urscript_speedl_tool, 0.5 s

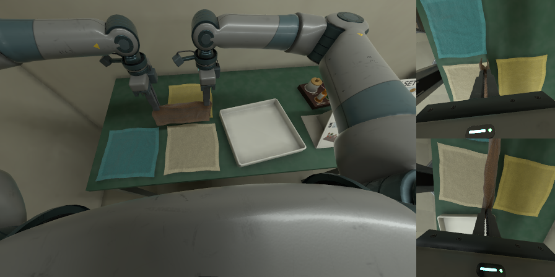R -6 467 408, 0 100 -3, -11 3 99, 5. L -211 468 384, 1 100 -3, -11 3 99, 8. Base. Head -7 63. Camera 649, 0 89 45, 100 0 0

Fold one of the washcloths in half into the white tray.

speedl(in_tool([-0.157, -0.053, 0.000, 0.03, 0.00, -0.05]), a=5) # right
rq_move(246) # right
speedl(in_tool([-0.156, -0.065, 0.001, 0.02, 0.00, -0.06]), a=5) # left
rq_move(245) # left
set_base([0.000, 0.000, 0.000])
set_head([0.00, 0.00])
